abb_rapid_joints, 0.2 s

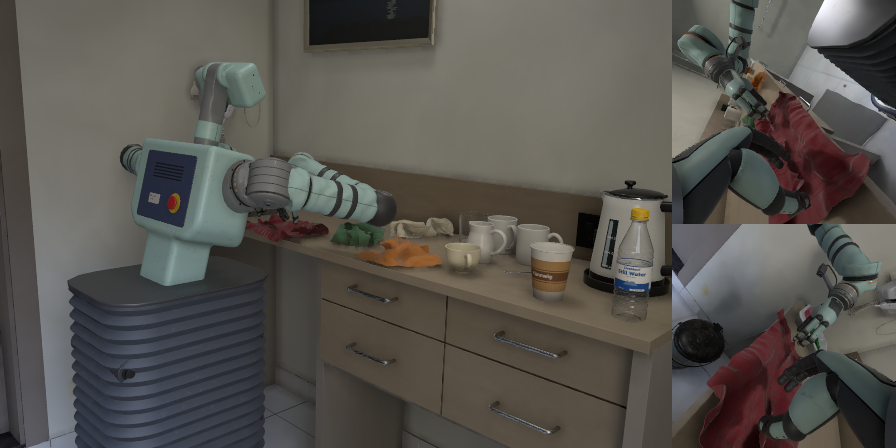R joints 81 37 -55 126 83 -85 36, 415 57 892, 28 3 -96, 9 99 5, 41, tips 13 13 104, 18 66 105, 4 66 105. L joints 26 91 -7 132 122 -62 -28, 417 238 889, 28 0 -96, -8 100 -2, 41, tips 12 -12 105, 18 -66 106, 3 -66 105. Torso joints 146. Base. Camera -797 -1386 1259, 68 70 -20, 72 -70 2
T_ROB_R: MoveAbsJ [81.2,37.2,-55.3,126.0,82.5,-85.1,36.1], vmax, fine, tool0;
T_ROB_R: g_MoveTo 40.6;
T_ROB_R: Set_thumb [12.6,12.9,104.2];
T_ROB_R: Set_index [17.7,66.0,105.3];
T_ROB_R: Set_middle [3.7,66.1,105.0];
T_ROB_L: MoveAbsJ [26.3,90.6,-7.3,132.4,121.7,-61.7,-28.2], vmax, fine, tool0;
T_ROB_L: g_MoveTo 40.9;
T_ROB_L: Set_thumb [12.4,-12.3,104.9];
T_ROB_L: Set_index [17.7,-65.7,105.6];
T_ROB_L: Set_middle [3.0,-65.9,105.3];
Set_torso [145.9];
Set_base [0.0,0.0,0.0];

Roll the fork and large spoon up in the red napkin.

T_ROB_R: MoveAbsJ [82.4,36.6,-54.9,123.1,89.4,-83.9,35.7], vmax, fine, tool0;
T_ROB_R: g_MoveTo 40.4;
T_ROB_R: Set_thumb [12.5,13.0,104.2];
T_ROB_R: Set_index [17.6,66.0,105.4];
T_ROB_R: Set_middle [3.8,66.0,105.0];
T_ROB_L: MoveAbsJ [31.6,91.1,-11.6,130.4,128.8,-67.1,-26.1], vmax, fine, tool0;
T_ROB_L: g_MoveTo 41.4;
T_ROB_L: Set_thumb [12.9,-12.4,104.8];
T_ROB_L: Set_index [17.8,-65.6,105.3];
T_ROB_L: Set_middle [3.0,-66.6,105.2];
Set_base [-0.1,0.0,0.0];
